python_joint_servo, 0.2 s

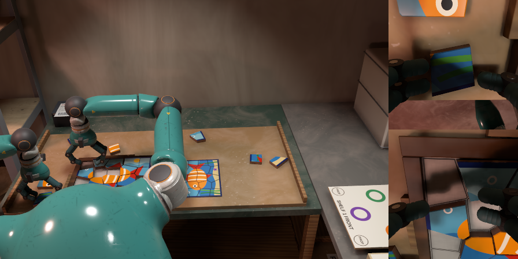R joints 127 53 -72 101 -80 94 3, 508 -54 55, 1 1 -100, -28 -96 -1, 49, tips 0 -33 131, 12 33 133, -12 33 133. L joints 116 64 -63 126 -81 96 -25, 414 112 30, -1 0 -100, -40 -91 1, 48, tips 0 33 130, 12 -32 131, -12 -32 131. Torso joints 263. Base. Camera -664 -50 900, 79 -28 -55, -36 -93 -4
right.servo_j([2.212, 0.921, -1.262, 1.755, -1.404, 1.641, 0.053])
right.gripper.move(0.049)
right.move_thumb(0.000, -0.033, 0.131)
right.move_index(0.012, 0.033, 0.133)
right.move_middle(-0.012, 0.033, 0.133)
left.servo_j([2.027, 1.119, -1.107, 2.194, -1.407, 1.670, -0.435])
left.gripper.move(0.048)
left.move_thumb(0.000, 0.033, 0.130)
left.move_index(0.012, -0.032, 0.131)
left.move_middle(-0.012, -0.032, 0.131)
torso.move(0.263)
base.move(0.000, 0.000, 0.000)

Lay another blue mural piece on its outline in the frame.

right.servo_j([2.201, 0.976, -1.267, 1.743, -1.407, 1.636, 0.191])
right.gripper.move(0.043)
right.move_thumb(0.000, -0.031, 0.130)
right.move_index(0.012, 0.030, 0.133)
right.move_middle(-0.012, 0.030, 0.132)
left.servo_j([2.030, 1.122, -1.130, 2.196, -1.419, 1.651, -0.441])
left.gripper.move(0.041)
left.move_thumb(0.000, 0.029, 0.129)
left.move_index(0.012, -0.028, 0.130)
left.move_middle(-0.012, -0.028, 0.130)
torso.move(0.265)
